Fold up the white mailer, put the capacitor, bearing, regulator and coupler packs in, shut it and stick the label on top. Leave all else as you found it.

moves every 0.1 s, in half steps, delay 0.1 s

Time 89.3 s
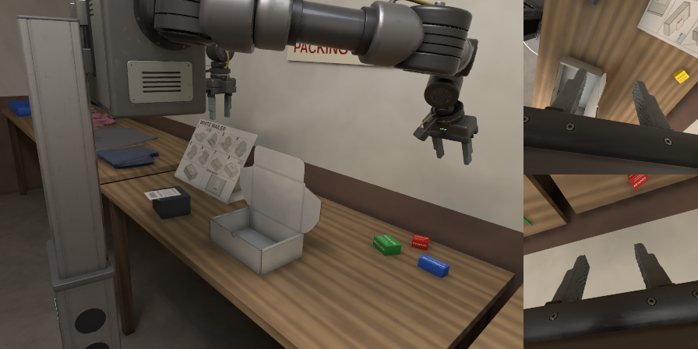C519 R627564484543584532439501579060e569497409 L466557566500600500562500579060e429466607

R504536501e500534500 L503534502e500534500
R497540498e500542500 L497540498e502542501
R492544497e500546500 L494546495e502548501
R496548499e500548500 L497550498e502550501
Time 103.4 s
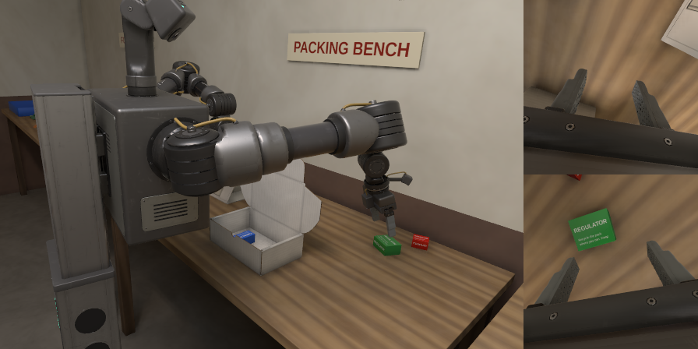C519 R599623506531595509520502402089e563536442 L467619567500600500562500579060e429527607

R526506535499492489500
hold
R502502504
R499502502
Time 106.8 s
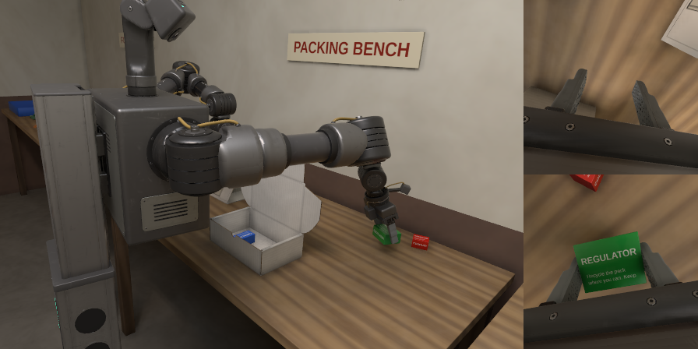C519 R601631509537593508521500402069e561542447 L467619567500600500562500579060e429527607

R406470402500532500500e520450435
R401476396500536500500e509438449
R399478392499536502500e500430464
R398478390498536503500e492430478
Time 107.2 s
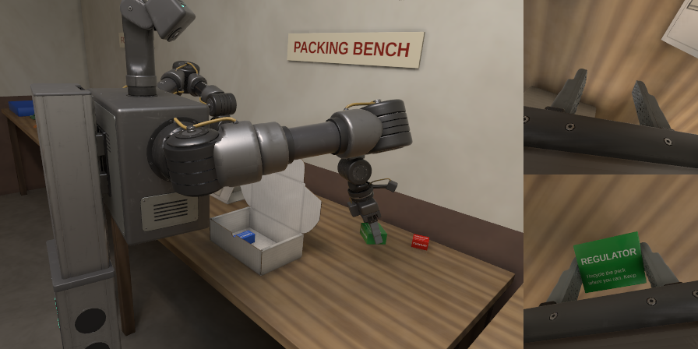C519 R585625492538592502502501400069e564534438 L467619566500600500562500579060e429527607

R398478396498536503500e483428492
R399482404498538503500e479440507
R397484420498536503500e472446526
R395488449499536502500e462452556
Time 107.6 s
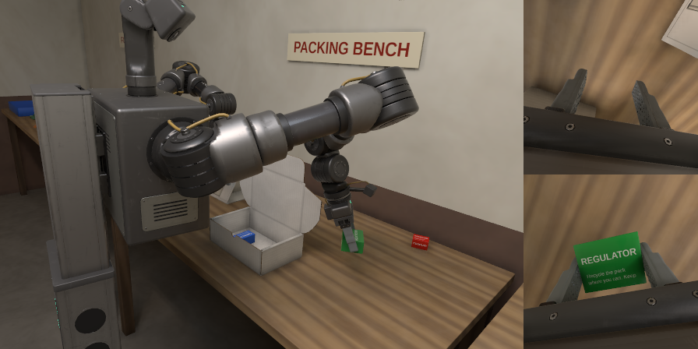C519 R565621472537593492477501403069e562520435 L467619566500600500562500579060e429527607

R392492482497536500500
R390500521496536502500
R387504551498536503500e435500617
R385508570499536502500e412490624
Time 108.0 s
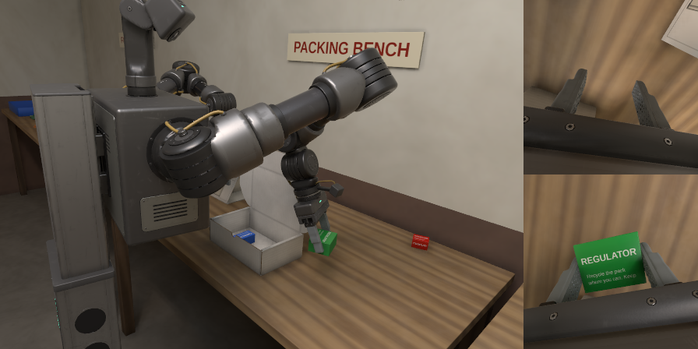C519 R541619468533593482451500413069e549513456 L467619566500600500562500579060e429526607

R385508580500534500500e404496618
R393508579500532500500e419512594
R405508571500528503500e434518573
R432506551500522503500
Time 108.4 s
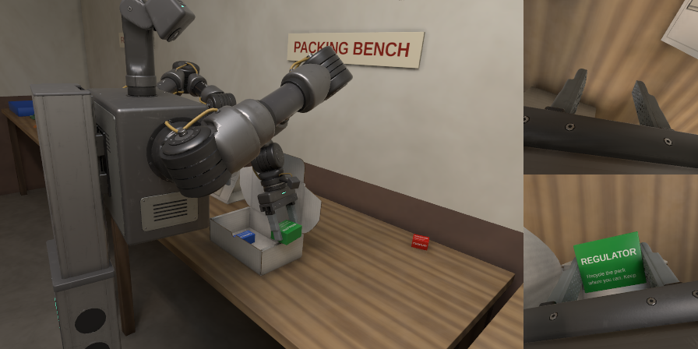C519 R518620484528592474432500427069e532514476 L467619567500600500562500579060e429526607

R458504531502514501500
R481502515
hold
hold
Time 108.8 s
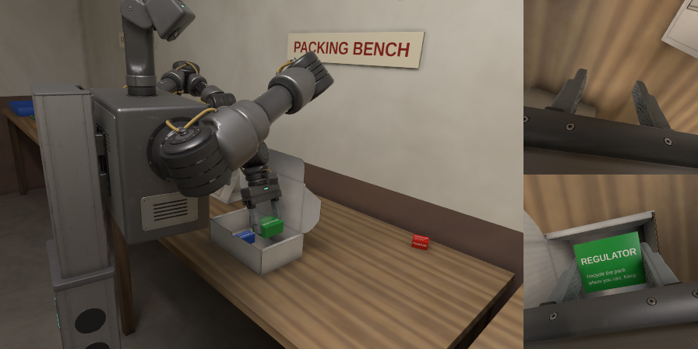C519 R510621490525593472426500433069e528516480 L467619567500600500562500579060e429527607

hold
hold
R501508496
R502520494500502500500
R504540495
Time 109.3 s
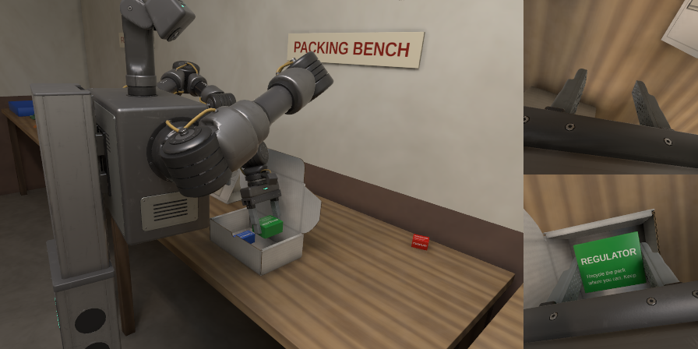C519 R510622490525593472426500433069e528516480 L467619567500600500562500579060e429527607

R504558498
R501574498
R500580500
R499566502e502566514
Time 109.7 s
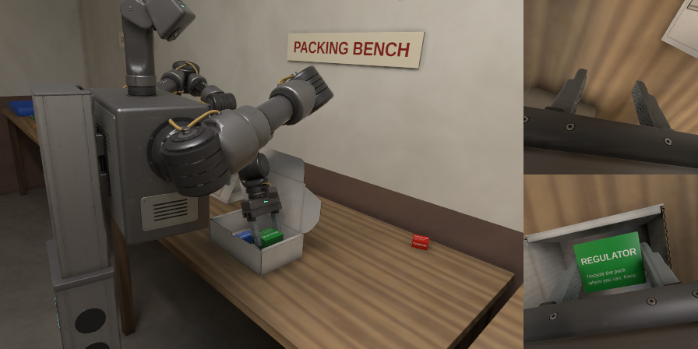C519 R511633489525593472426500433069e529526483 L467619567500600500562500579060e429527607

R500540500e512556501
R500522500
R500512500
hold
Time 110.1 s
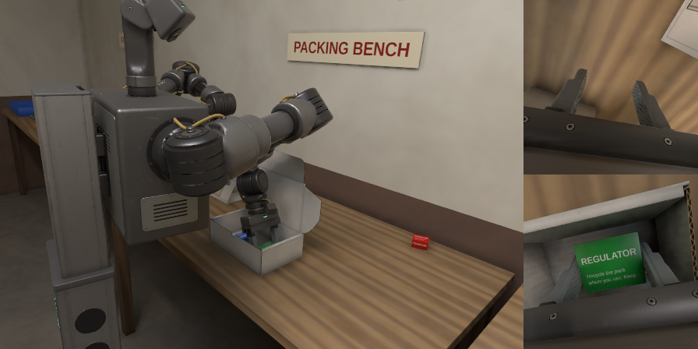C519 R511643489525593472426500433069e531538484 L467619566500600500562500579060e429527607

hold
hold
hold
R501500498500502500515 L500500500500500500515
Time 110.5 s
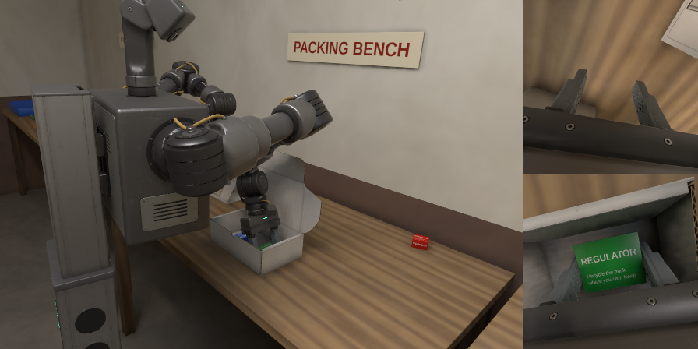C519 R511644489525593472426500433069e531538484 L467619567500600500562500579060e429527607

hold
hold
hold
R498498499 L501498498
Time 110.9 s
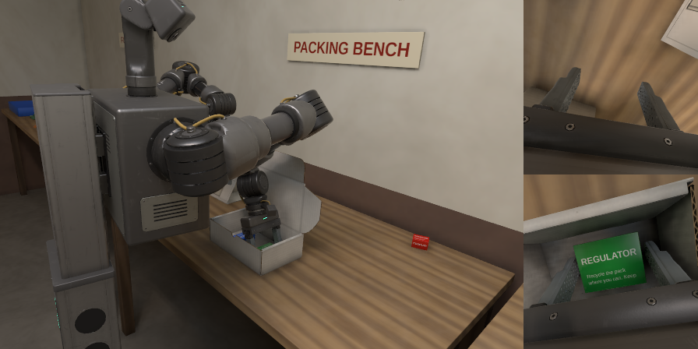C519 R511644489525593472425500434084e531538484 L467619567500600500562500579075e429527607

R498488499 L504486498500508500500
R500474500 L508466499503518500500
R500450500 L516434502506534499500e500430480
R500428500 L525410504506550499500e498410470
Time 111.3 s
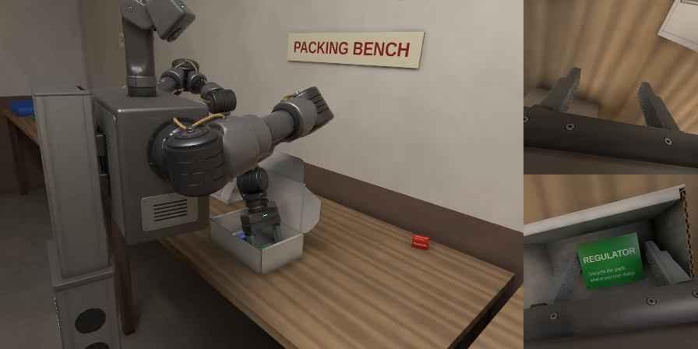C519 R511640489525593472425500434084e531536484 L468615567500600501568499573075e429525606

R504410495 L538402509508562499500e496414469
R510410487502500501500e507412465 L548414520508570499500e499424466
R533434465509506507500e547426430 L562452538508572499500e511452473
R559462437519512515500e592452384 L578490556508572499500e525488487
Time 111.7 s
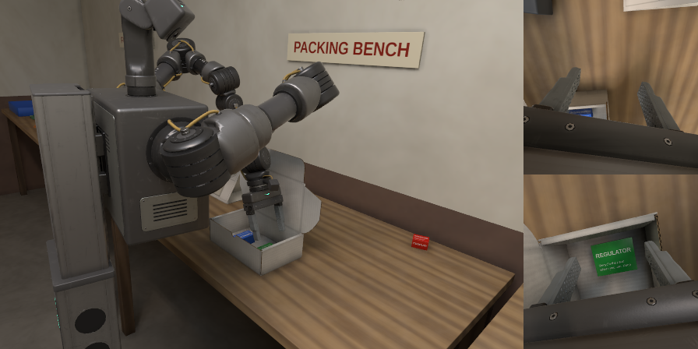C519 R513622486523594474424501435084e535517475 L478596571503600506595495530075e429505598

R581484416525516520500e623478338 L590526570508574499500e540522498
R589496407527516521500e622496306 L600548577508574499500e546546506
R584498408527516521500e603510292 L600560583510574497500
R571496421524514518500e573514298 L596562585510574497500
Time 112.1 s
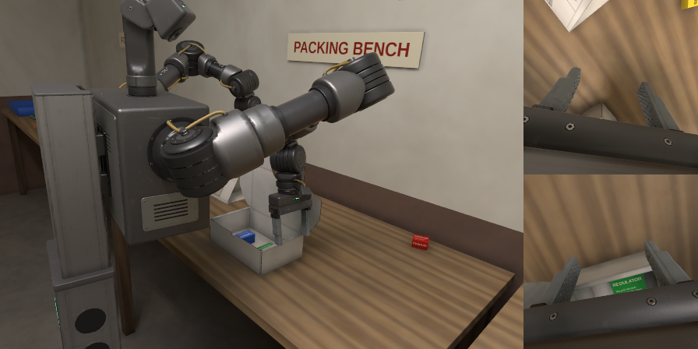C519 R528620471509599489418501442084e554515449 L495602584507599508599495485075e435509598

R550496442517510513500 L596560585511574496500
R534498463509506507500 L599560584511574496500e561566494
R517498485 L599560584510572497500e564570489
R507500498502502501500 L598564586510572497500e566578483
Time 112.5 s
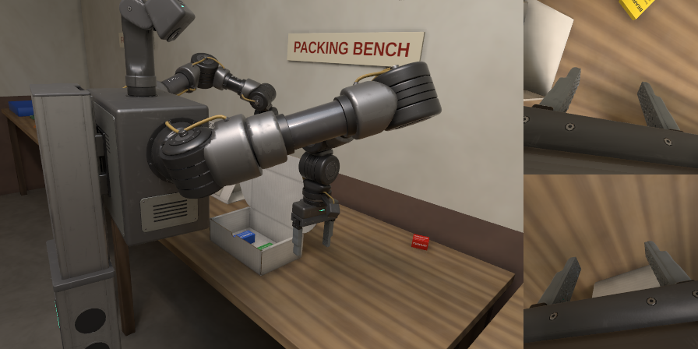C519 R538619459500600500415500448084e565518415 L518615603514599509574496433075e451524597

R500500500 L591558578508568496500e568578474
L580552567508560496500e570576465
L559536548507544498500e557556466
L538524529507528498500e538538474
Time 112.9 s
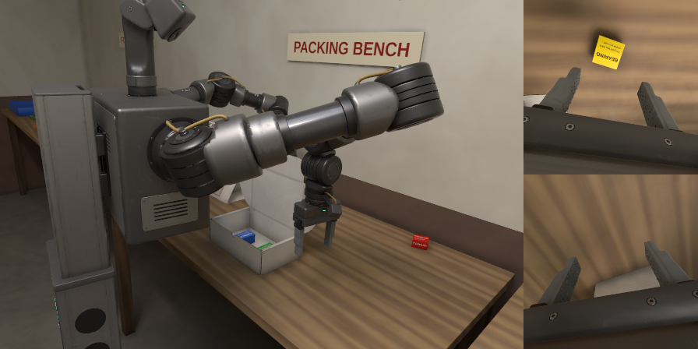C519 R538619460500600500415500448084e565518414 L533624616518598507543498410075e462535592

L516512515504514498500
hold
hold
L500502500
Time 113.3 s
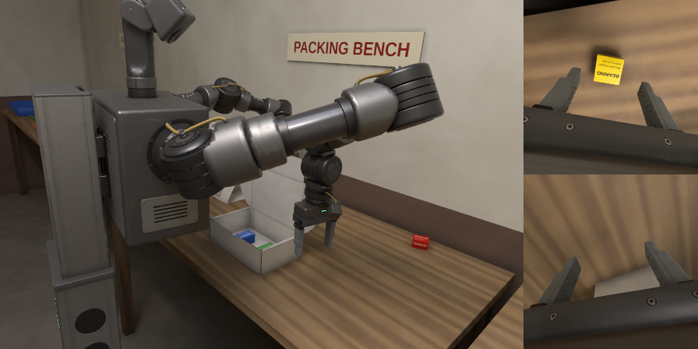C519 R538619460500600500415500448084e565518414 L536627619520598507534500406075e467540588

hold
hold
L500510500
L500520503500498500500
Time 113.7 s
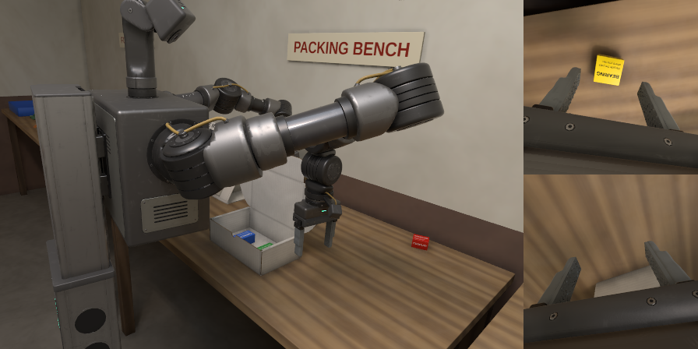C519 R538619460500600500415500448084e565518414 L536627619520598508534500406075e467541588

L502540504500496500500
L504556505500496500500
L505566504e518564483
L505566504500498500500e523566480
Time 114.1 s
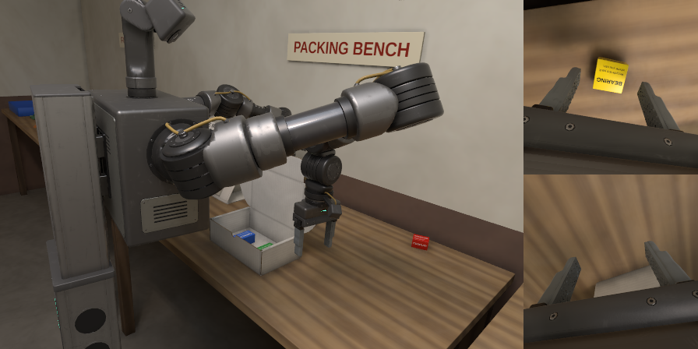C519 R538619460500600500415500448084e565518414 L536636620519598508536500407075e469546587

L503550502e518548481
L502532501e509526489
L503512500
L500504500
